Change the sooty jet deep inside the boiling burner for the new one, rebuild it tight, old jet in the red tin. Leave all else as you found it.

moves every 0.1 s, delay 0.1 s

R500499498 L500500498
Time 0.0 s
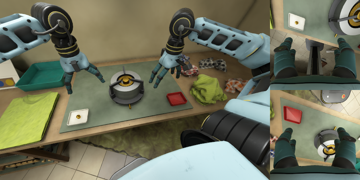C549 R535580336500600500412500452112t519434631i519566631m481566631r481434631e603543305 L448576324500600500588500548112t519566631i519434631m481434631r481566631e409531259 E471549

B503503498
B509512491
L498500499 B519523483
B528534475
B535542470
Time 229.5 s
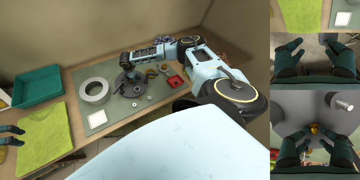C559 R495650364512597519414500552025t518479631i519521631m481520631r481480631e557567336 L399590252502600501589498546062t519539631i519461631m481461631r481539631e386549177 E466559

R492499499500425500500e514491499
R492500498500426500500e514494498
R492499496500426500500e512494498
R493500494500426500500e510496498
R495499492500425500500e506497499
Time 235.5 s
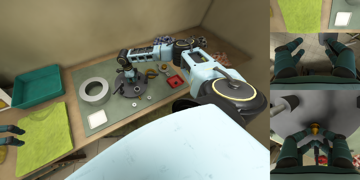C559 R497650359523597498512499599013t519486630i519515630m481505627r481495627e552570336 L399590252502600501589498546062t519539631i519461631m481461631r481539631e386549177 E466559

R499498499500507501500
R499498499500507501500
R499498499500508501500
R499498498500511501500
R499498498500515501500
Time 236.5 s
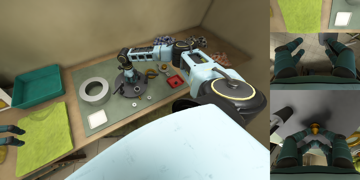C559 R497650358521597490547499588013t518486630i519515630m481505627r481495627e552572335 L399590252502600501589498546062t519539631i519461631m481461631r481539631e386549177 E466559

R498498498500520501500
R498498498500520501500
R498498498500521501500e501498501
R498498498500521501500
R498498498500520501500
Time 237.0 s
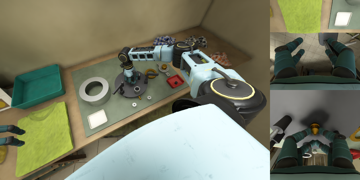C559 R496650357516597485570499571013t518486630i519515630m481505627r481495627e553572335 L399590252502600501589498546062t519539631i519461631m481461631r481539631e386549177 E466559

R498498498500516501500
R498498499500512501500
R499498499500509500500
R499498499499508500500i499456465
R499498499499507500500
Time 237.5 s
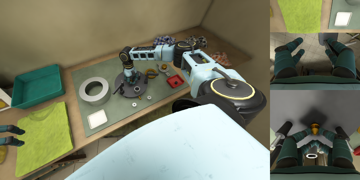C559 R495650356513597482583499556013t518486630i519515630m481505627r481495627e554572335 L399590252502600501589498546062t519539631i519461631m481461631r481539631e386549177 E466559

R499498499500507501500
R499498499500507501500
R499498499500507501500
R499498499500507501500i499456465
R501499499500499500500i499456465
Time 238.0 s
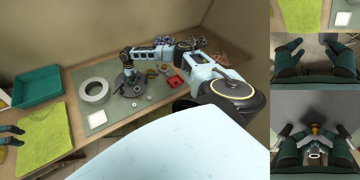C559 R495650356511597480588500548013t517486630i519515630m481505627r481495627e554572335 L399590252502600501589498546062t519539631i519461631m481461631r481539631e386549177 E466559

Ri498456465
Ri498456465
Ri498456465
Ri498456465
R500499499t501524488i498464477m500473481r500527481
Rt500509497i499486495m500490495r500510495
Rt500499500i500501500m500501500r500499500
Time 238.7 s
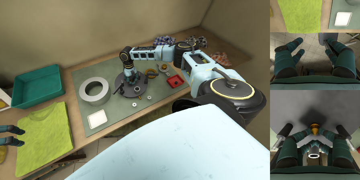C559 R495650356512597481586499550013t517485630i519515630m481505627r481495627e554572335 L399590252502600501589498546062t519539631i519461631m481461631r481539631e386549177 E466559

Rt500497500i500503500m500503500r500497500
Rt500496500i500504500m500504500r500496500
hold
Rt500499500
Rt501500500m500506501r500494501
R501498499t501499500m500508502r500492502
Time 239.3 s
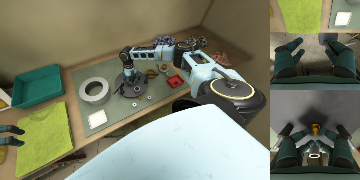C559 R495650356512597480587500550023t517481630i519520631m481510628r481490628e554572335 L399590252502600501589498546062t519539631i519461631m481461631r481539631e386549177 E466559

R501488499m500508502r500491502
R502475498501498500500t501494500i500505500m500511502r500489502
R504463493502490502500t501492501i500508500m500512502r500489502
R507458485504478503500r500491501
R512471476506464506500
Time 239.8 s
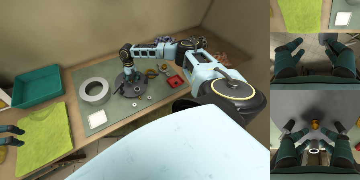C559 R495644355512598482585500552032t518476631i519524631m481522630r481478631e557570335 L399590252502600501589498546062t519539631i519461631m481461631r481539631e386549177 E466559

R516487470507453508500
R518502466506447510500e536493491
R518509465505446510500e533493490
R515510470503454509500
R512508476502464508500
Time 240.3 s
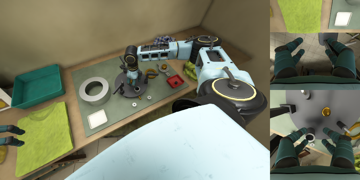C559 R501638345506600498538500593039t519472631i519528631m481527631r481472631e570565333 L399590252502600501588498546062t519539631i519461631m481461631r481539631e386549177 E466559

R507505485500478505500
hold
hold
hold
hold
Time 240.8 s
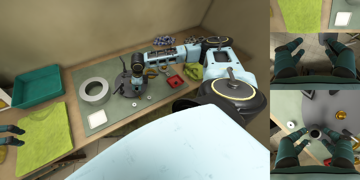C559 R503640339500600500505500600040t519472631i519528631m481528631r481472631e577564330 L399590253502600501589498546062t519539631i519461631m481461631r481539631e386549177 E466559

hold
R502505499
R503510499
R503515499
R502515500
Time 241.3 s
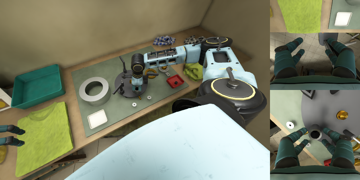C559 R504642338500600500505500600040t519472631i519528631m481528631r481472631e577565330 L399590252502600501589498546062t519539631i519461631m481461631r481539631e386549177 E466559

R501511500
hold
R501502499
hold
Rt500507500i500494500m500494500r500506500
Rt500513500i500488500m500488500r500512500
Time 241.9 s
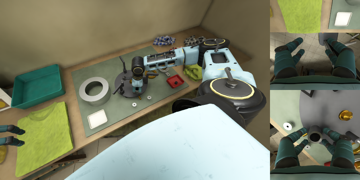C559 R504646338500600500505500600040t519472631i519528631m481528631r481472631e576566330 L399590252502600501589498546062t519539631i519461631m481461631r481539631e386549177 E466559

Ri500488500r500512500
Ri500495500m500495500r500505500
Rt500502500
Rt500509496i500488496m500487495r500511496
Rt500515493i500478491m500477490r500521491
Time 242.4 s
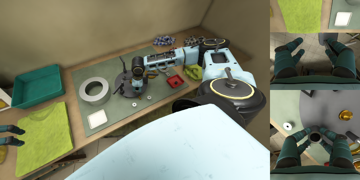C559 R504646338500600500505500600020t519483632i519519631m481519632r481482631e576566330 L399590252502600501589498546062t519539631i519461631m481461631r481539631e386549177 E466559

Rt500516493i500477490m500476489r500522490
Rt499514494m500478490r500520491
hold
hold
R495489509500486500500
R490478521500470500500
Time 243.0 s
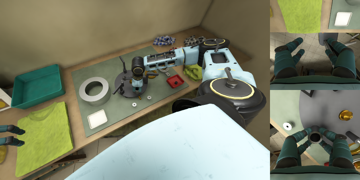C559 R504646338500600500505500600015t519485630i519517631m481516631r481484630e576566330 L399590252502600501589498546062t519539631i519461631m481461631r481539631e386549177 E466559

R483464534500453500500
R479457541500442500500
R477462545500436500500e475487512
R478476543500438500500e472492511
R484497531501454501500e476498508
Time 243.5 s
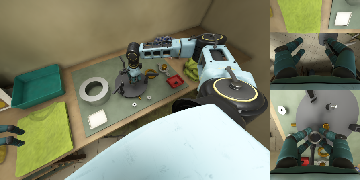C559 R497634352500600499445501584015t519485630i519517631m481516631r481484630e570563333 L399590252502600501589498546062t519539631i519461631m481461631r481539631e386549177 E466559

R491514517501473501500
R497516506
R500510501
hold
R501500499
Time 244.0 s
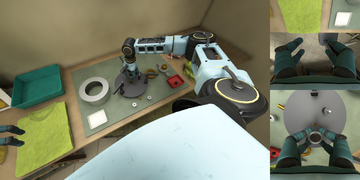C559 R493636360500600500416500554015t519485630i519517631m481516631r481484630e564563335 L399590252502600501589498546062t519539631i519461631m481461631r481539631e386549177 E466559

hold
hold
R501500499
R501501498501500500500
R501503498
R501504498
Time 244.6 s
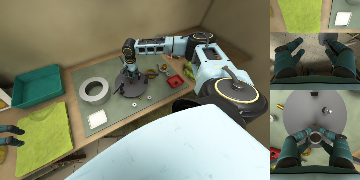C559 R493637360499600500416499554015t519485630i519517631m481516631r481484630e564563335 L399590252502600501589498546062t519539631i519461631m481461631r481539631e386549177 E466559

R501505498
R501506499
R501506499
R501506499
R501506499
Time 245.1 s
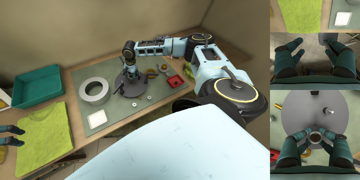C559 R493639360500600501416499554015t519485630i519517631m481516631r481484630e564564335 L399590252502600501589498546062t519539631i519461631m481461631r481539631e386549177 E466559

R501506499
R500506499
R500506499
R500506499t499513495i501478490
R501506499
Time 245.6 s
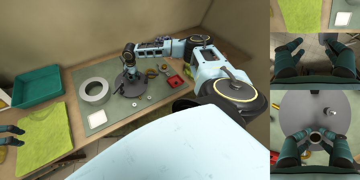C559 R493642360500600501416499554015t519485630i519517631m481516631r481484630e563566335 L399590252502600501589498546062t519539631i519461631m481461631r481539631e386549177 E466559

R501506499
R501506499
R501505499
R501505499
R501505499t500507498i500489496m500489496r500510497
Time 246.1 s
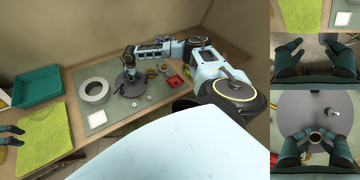C559 R493645360500600501416499554015t519485631i519517631m481516631r481484630e562567335 L399590252502600501589498546062t519539631i519461631m481461631r481539631e386549177 E466559

Rt500501500i500501500m500501500r500501500
Rt500498500i500502500m500502500r500498500
Rt500496500i500504500m500504500r500496500
Rt500489500i500509500m500509500r500490500
Rt499488500i500510500m500510500r500488500
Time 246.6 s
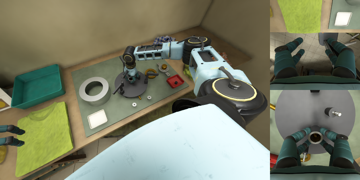C559 R493646360500600501416499554023t519482631i519521631m481520631r481481631e562567335 L399590252502600501589498546062t519539631i519461631m481461631r481539631e386549177 E466559

Rt499493500i500506500m500506500r500493500
Ri500501500m500502500
hold
hold
R500485500
R501469501
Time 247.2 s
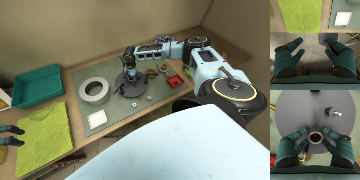C559 R493646360500600501416499554039t518472631i519527631m481528631r481473631e562567335 L399590252502600501589498546062t519539631i519461631m481461631r481539631e386549177 E466559

R507450506500497500500
R514443512500493500500t500494500i500506500m500506500r500494500
R528452526500486499500t500482500i500518500m500518500r500482500e518479498
R540470537500480499500t500474500i500527500m500526500r500473500e519485496
R548493545499476499500e517492495
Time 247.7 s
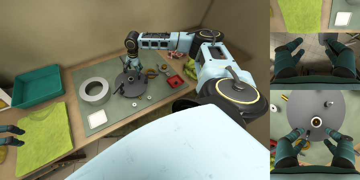C559 R498628365499600501411499546060t518461631i519537632m481538632r481463631e567561335 L399590252502600501589498546062t519539631i519461631m481461631r481539631e386549177 E466559

R552509547499474500500e514499495
R555518546500473500500e512502495
R558522542501473500500r500498500
R561524536501473500500
R564525531501473499500m500501500
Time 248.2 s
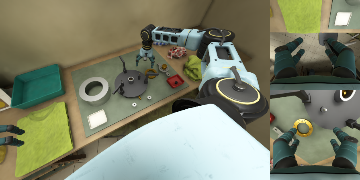C559 R520632384499600500400499509093t518446631i519555631m481554631r481445631e574559332 L399590252502600501589498546062t519539631i519461631m481461631r481539631e386549177 E466559

R566524526501473499500
R568524521501473499500
R568523518501474499500
R567522515501475499500
R556518512501479499500
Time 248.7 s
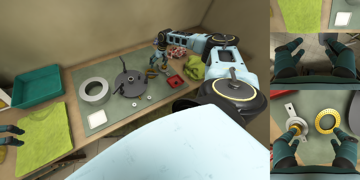C559 R547642395499600500404499471093t518445631i519555631m481555631r481445631e579562330 L399590252502600501589498546062t519539631i519461631m481461631r481539631e386549177 E466559

R543514508501484499500
R525508504501490499500
R512504501
hold
R501499499500500500500
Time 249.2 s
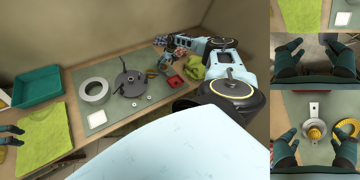C559 R562647398500600500411500454093t518445631i519555631m481555631r481445631e580565328 L399590252502600501589498546062t519539631i519461631m481461631r481539631e386549177 E466559

R500499499
hold
hold
R500510500
R499520501
R499530501
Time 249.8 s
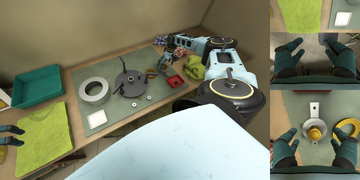C559 R562648398500600500411500454093t518445631i519555631m481555631r481445631e579565329 L399590252502600501589498546062t519539631i519461631m481461631r481539631e386549177 E466559

R500531500e479515506
R500523499
R501512499
hold
hold
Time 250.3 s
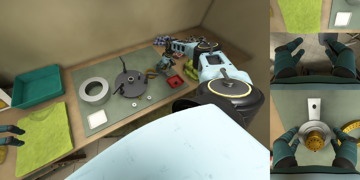C559 R561659399500600500411500454093t518445631i519555631m481555631r481445631e573570330 L399590252502600501589498546062t519539631i519461631m481461631r481539631e386549177 E466559

hold
Rt500506500i500494500m500495500r500506500
Rt500512500i500488500m500488500r500512500
Rt500512500i500488500r500512500
Rt500503500i500495500m500495500r500505500
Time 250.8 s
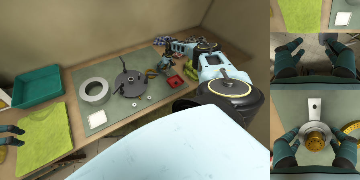C559 R562659399500600500411500454078t518453631i519548631m481548631r481452631e572571330 L399590252502600501589498546062t519539631i519461631m481461631r481539631e386549177 E466559

Rt500513500i500480500m500481500r500520500
Rt500526497i500460493m500461494r500539494
Rt500535493i500449485m500450486r500550486
Rt500533493i500451485m500452486r500548486
Rt500530495i500454488m500454488r500545488
Rt500527496i500457490m500458490r500541490
Rt500525497i500461492m500461492r500538492
Rt499523497i500463493m500464493r500535493
Rt499522498i500464494m500465494r500534494
Ri500465494m500466495r500533495
Rt500521498m500467495r500532495
R499499498t500522498r500533495
Ri500464494m500466494r500534494
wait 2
R496484497500498500500
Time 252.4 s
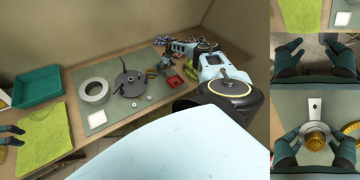C559 R561659399500600500411500454072t519456631i519544632m481544632r481456632e572570330 L399590252502600501589498546062t519539631i519461631m481461631r481539631e386549177 E466559

R491470496500495500500
R477457493500487500500
R461452489500478500500
R446457484500470500500
R437464481500465500500
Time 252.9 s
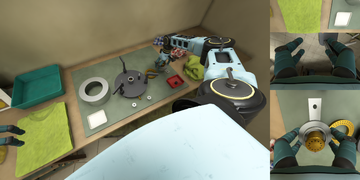C559 R553647396500600500420500440072t519456631i519544632m481544632r481456632e578565329 L399590252502600501589498546062t519539631i519461631m481461631r481539631e385549177 E466559

R434470477500461500500
R433473474500460500500e489492507
R435473470500460501500e488493507
R437473466500460501500e486493508
R439473462499460501500e486494507
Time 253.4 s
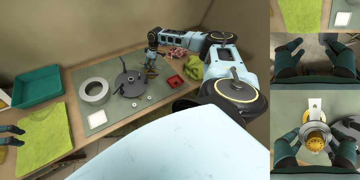C559 R526635386500600500464501407072t519456631i519544632m481544632r481456632e577561331 L399590252502600501589498546062t519539631i519461631m481461631r481539631e386549177 E466559

R441474459500460500500e483496508
R444474456500460500500e482495508
R447477454500460500500e480496508
R451488454499462500500e477500508
R457503457499467500500e477503507
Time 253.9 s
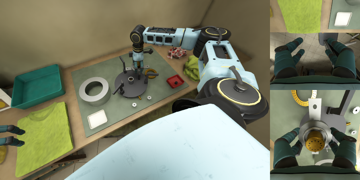C559 R502626369500600501521501402072t519456631i519544632m481544632r481456632e571559334 L399590252502600501589498546062t519539631i519461631m481461631r481539631e386549177 E466559

R470517469499477500500
R484523482499487501500
R495519492
R500510497t499523498i501464494m501465494r501534494
hold
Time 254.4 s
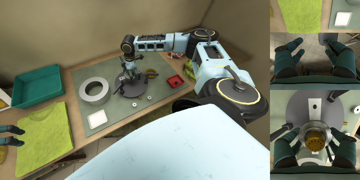C559 R493632359500600500546500411072t519456631i519544632m481544632r481456632e564561335 L399590252502600501589498546062t519539631i519461631m481461631r481539631e386549177 E466559

hold
Ri501463493m501465493r501535493
Rt500524497i501463493m501464493r501535493
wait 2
R502498499i501463493m501465493r501535493
Rt499523498i501464494m501465494r501535494
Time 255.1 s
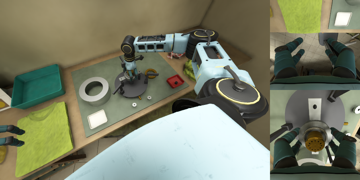C559 R492633360500600500546500411072t519456631i519544631m481544632r481456632e564561335 L399590252502600501589498546062t519539631i519461631m481461631r481539631e386549177 E466559

Ri501464494m501465494r501534494
R501498499
Ri501463493m501464493r501535493
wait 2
R501499499501500500500
R501500500
R501502500
R500503499
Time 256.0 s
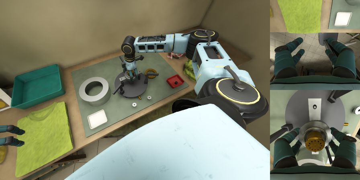C559 R493633360500600500546500411072t519456631i519544631m481544632r481456632e564561335 L399590252502600501589498546062t519539631i519461631m481461631r481539631e386549177 E466559

R500504499
R500504499
R501504499
R501504499
R501504499
